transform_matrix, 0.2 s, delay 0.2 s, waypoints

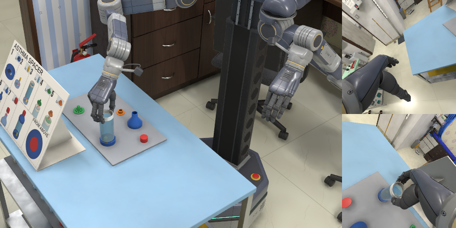R 642 -114 129, -2 1 -100, 99 10 -2, 43, tips 16 17 124, 24 75 125, 7 75 125, -10 43 56, -22 42 51. L 394 394 275, 0 0 -100, -100 0 0, 96, tips 15 12 123, 21 -106 124, 4 -106 125, -13 -107 122, -28 -104 102. Base. Camera 1625 888 1251, -63 -46 -62, -61 79 4
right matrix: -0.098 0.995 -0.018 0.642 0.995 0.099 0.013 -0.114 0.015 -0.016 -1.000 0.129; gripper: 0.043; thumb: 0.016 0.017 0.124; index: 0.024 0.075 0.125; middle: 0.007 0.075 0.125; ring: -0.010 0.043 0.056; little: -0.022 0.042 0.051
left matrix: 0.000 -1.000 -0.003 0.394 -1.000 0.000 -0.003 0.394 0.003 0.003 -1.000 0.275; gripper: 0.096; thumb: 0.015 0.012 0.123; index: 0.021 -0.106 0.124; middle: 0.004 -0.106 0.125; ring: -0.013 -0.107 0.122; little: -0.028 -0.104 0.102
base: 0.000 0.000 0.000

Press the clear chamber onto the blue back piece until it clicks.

right matrix: -0.099 0.995 -0.015 0.642 0.995 0.099 0.013 -0.113 0.015 -0.014 -1.000 0.122; gripper: 0.028; thumb: 0.018 0.049 0.115; index: 0.022 0.058 0.121; middle: 0.006 0.059 0.120; little: -0.021 0.041 0.051
left matrix: 0.000 -1.000 -0.002 0.394 -1.000 0.000 -0.002 0.394 0.002 0.002 -1.000 0.275
